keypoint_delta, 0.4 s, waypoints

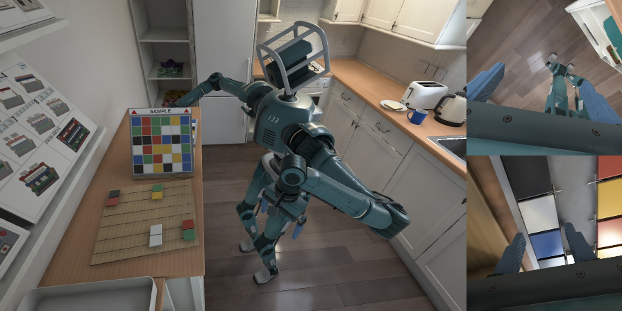R -321 836 1212, 1 100 1, -7 -1 100, 57. L 162 580 419, 0 100 0, -67 0 75, 110. Base. Camera 876, 2 62 78, 100 -4 0

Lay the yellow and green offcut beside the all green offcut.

R474359530506501502494500501 L500500500 B500500500
